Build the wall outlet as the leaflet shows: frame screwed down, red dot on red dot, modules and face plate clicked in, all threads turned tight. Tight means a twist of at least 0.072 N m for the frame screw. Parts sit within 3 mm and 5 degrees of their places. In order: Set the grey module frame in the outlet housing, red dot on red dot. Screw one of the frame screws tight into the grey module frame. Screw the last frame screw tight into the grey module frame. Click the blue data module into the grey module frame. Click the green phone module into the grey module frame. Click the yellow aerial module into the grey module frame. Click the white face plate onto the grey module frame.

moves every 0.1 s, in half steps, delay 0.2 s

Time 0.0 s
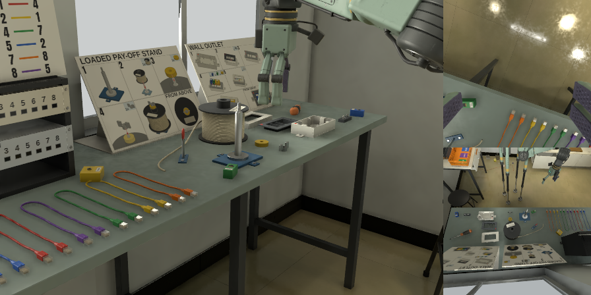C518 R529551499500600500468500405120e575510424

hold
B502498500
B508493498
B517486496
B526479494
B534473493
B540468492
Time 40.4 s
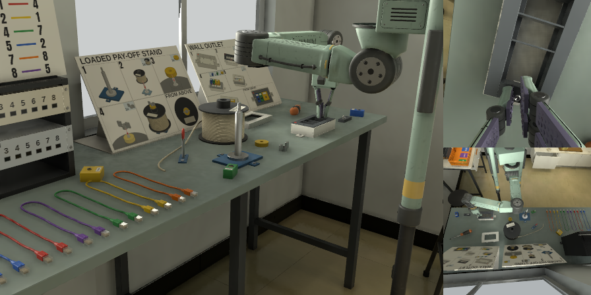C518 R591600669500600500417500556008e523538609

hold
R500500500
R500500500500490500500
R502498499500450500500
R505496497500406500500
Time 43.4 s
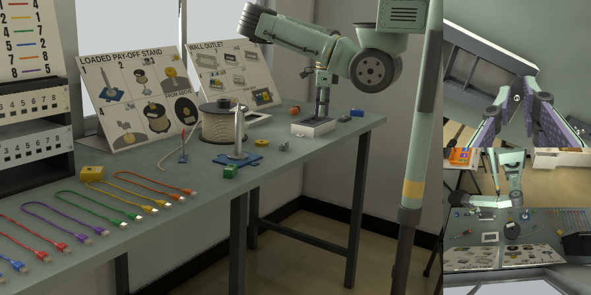C518 R590599670500600500511500599015e526519609

R501500498500472500500
hold
R500498500500500500500
hold
R500500500
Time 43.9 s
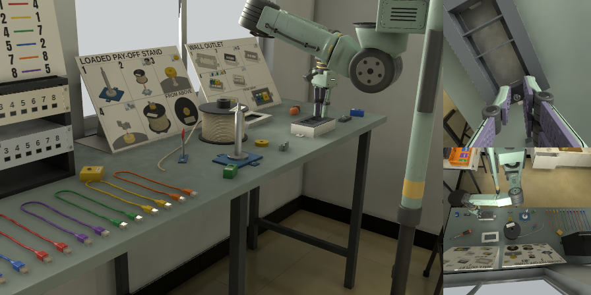C518 R590599669500600500458500591015e528516608

R500502500
R500504500500500500485
hold
hold
hold
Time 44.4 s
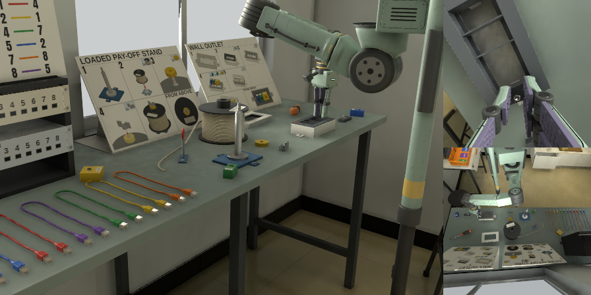C518 R590599669500600500458500591013e528516608

hold
hold
hold
hold
R500500500500508500500
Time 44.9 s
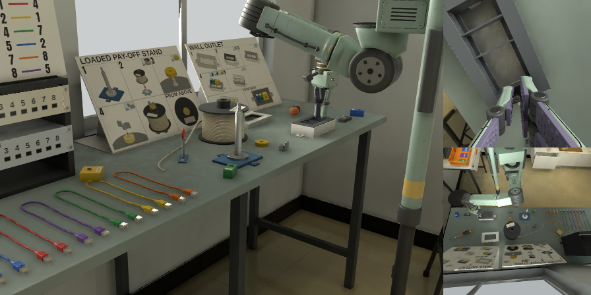C518 R590599669500600500458500591007e528516608

R499500502500550500500
R498500506500594500500
R500500506500618500500
R500500506500622500500e493532504
R502500507500624500500
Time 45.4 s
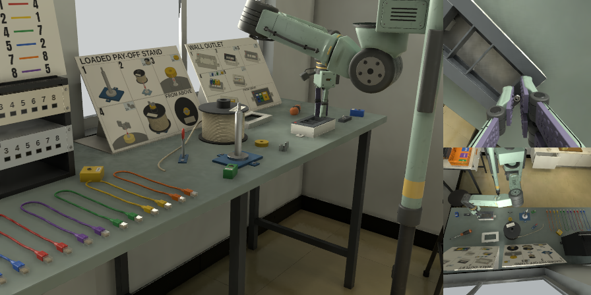C518 R590599670500600500501500600007e527518608

R505500505500622500500
R505500505500622500500
R505500503500624500500
R506500502500622500500
R508500502500622500500
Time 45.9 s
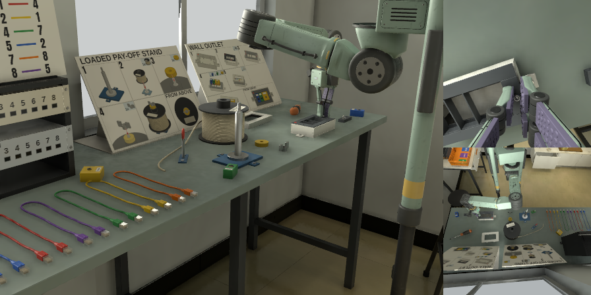C518 R591599671500600500591500542007e526525610

R506500500500624500500
R506500500501624498500
R507500498501622498500
R505500495500624500500
R505500495500622500500e498520501
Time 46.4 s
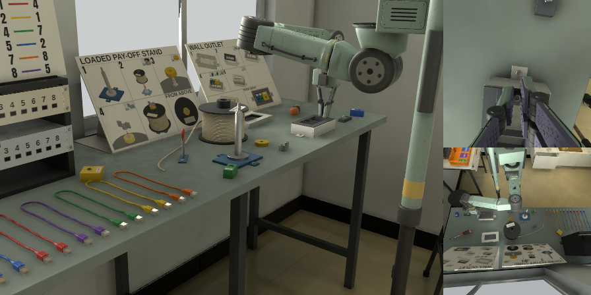C518 R593599671500600500578500438007e526529611

R503500495500624500500
R502500494500626500500
R502500494498624499500
R500500494498624499500
R497500495500626500500
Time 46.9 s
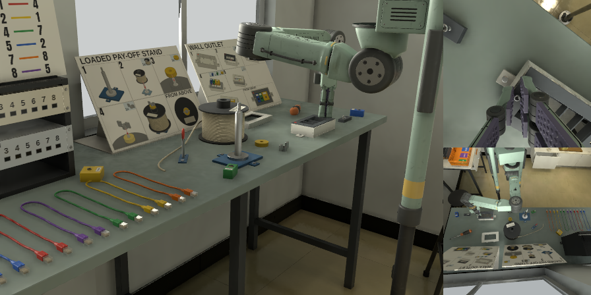C518 R593600669500600500469500405007e525534611

R497500495500624500500
R497500497500622500500
R494500498500624500500e497518497
R494500498500624500500
R496500501500622500500
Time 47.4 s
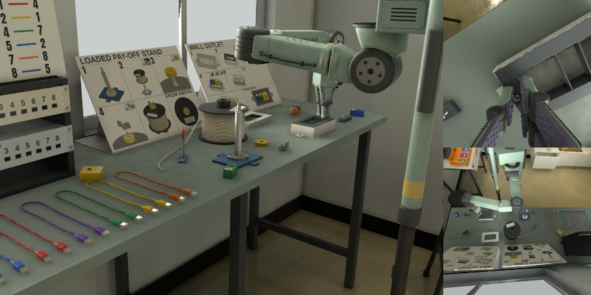C518 R592600669500600500403500476007e524536610

R496500501499614502500
R498500501499576502500
R500500500500530500510
R500500500500504500508
hold
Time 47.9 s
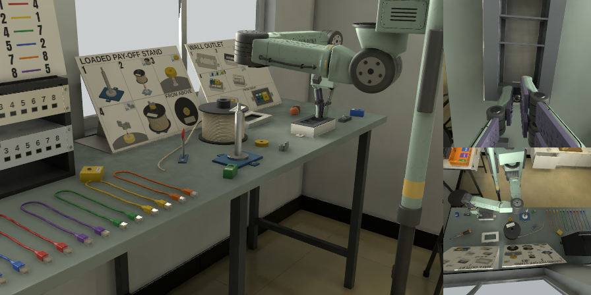C518 R591600669500600500420500560007e523538609

hold
R500500500500492500500
R502498499500450500500
R505496497500406500500
R507496498500380500500
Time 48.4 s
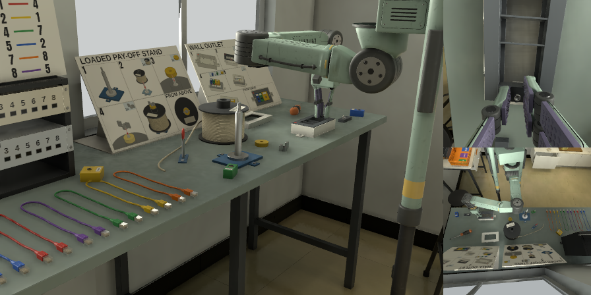C518 R591599669500600500417500556015e523538609

R506498500500378500500
R506500502500376500500e501496502
R505500503501376498500
R505500505501376498500
R505500505500376500500
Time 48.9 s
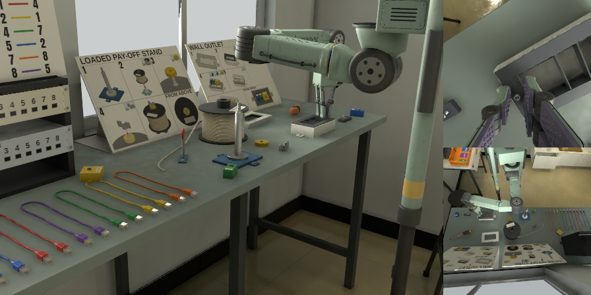C518 R592599669500600500411500455015e524535610

R503500505500376500500
R502500507500376500500
R500500506500378500500
R498500506500376500500
R497500505500378500500
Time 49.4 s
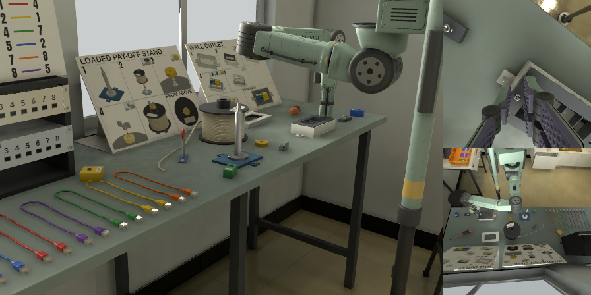C518 R593599670500600500502500400015e525533611

R497500505500376500500
R495500505500376500500e501490498
R495500503502376501500
R494500500502378501500
R494500500500378500500
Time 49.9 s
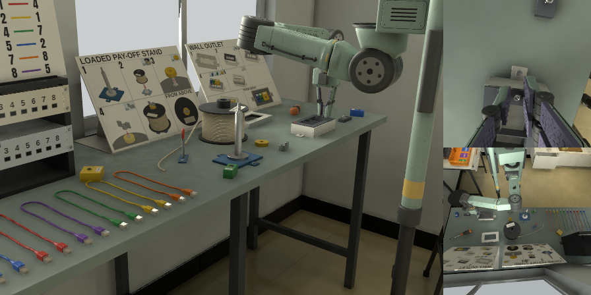C518 R592599671500600500590500457015e526529611

R494500500500376500500
R494500498500378500500
R495498495501378498500
R495498495500378500500
R495500495500374500500
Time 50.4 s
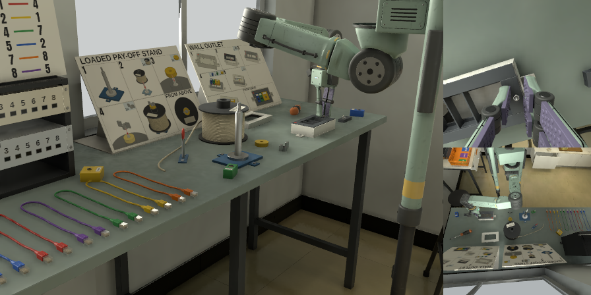C518 R591599671500600500572500570015e526523610

R500500494500378500500e503480495
R500500494500378500500
R502500494500386500500
R501500496500426500500
R501500498500472500500
